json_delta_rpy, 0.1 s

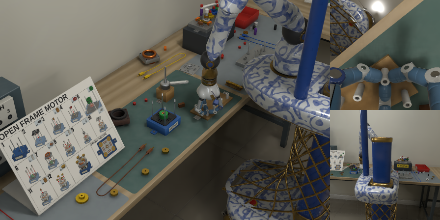R 258 289 21, -1 0 -100, 93 38 -1, 9, tips 0 -13 133, 11 7 133, -10 6 133. Base. Camera -583 1631 1257, 49 -62 -61, -78 -62 0

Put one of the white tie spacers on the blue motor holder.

{"arm": {"grip": 0.00, "thumb": {"thumb_x": 0.0, "thumb_y": -0.1, "thumb_z": -1.1}, "index": {"index_x": -0.2, "index_y": -0.2, "index_z": -1.8}, "middle": {"middle_x": 0.8, "middle_y": -0.1, "middle_z": -1.9}}}
